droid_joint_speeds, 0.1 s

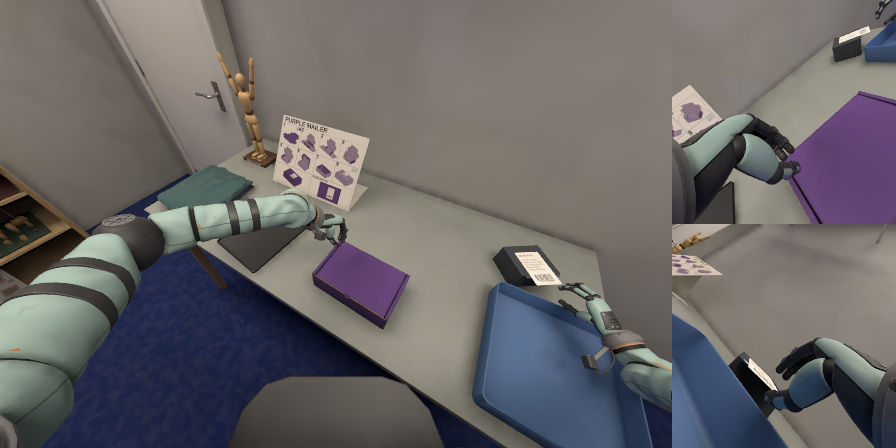R joints 1 72 -50 55 43 69 6, 369 -623 94, 76 4 -64, 64 3 77, 26, tips 13 20 105, 18 58 105, 4 59 105. L joints 68 35 -76 83 85 -43 37, 510 -9 156, -17 -20 -97, -75 66 0, 11, tips 13 -27 104, 18 -51 106, 3 -51 105. Torso joints 326. Base. Head 0 45. Camera 99 -2 685, 67 0 -74, 0 -100 0

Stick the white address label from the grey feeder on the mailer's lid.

[0.28, -0.11, -0.10, -0.22, -0.06, -0.24, 0.23, 0.68, 0.000, 0.000, 0.000, 0.000, 0.000, 0.000, 0.000, 0.000, 0.000, 0.00, -0.01, 0.00, -0.02, 0.02, 0.00, -0.02, 0.86, 0.000, 0.000, 0.000, 0.000, 0.000, 0.000, 0.000, 0.000, 0.000, 0.000, 0.000, 0.000, 0.00, 0.00, 0.00]
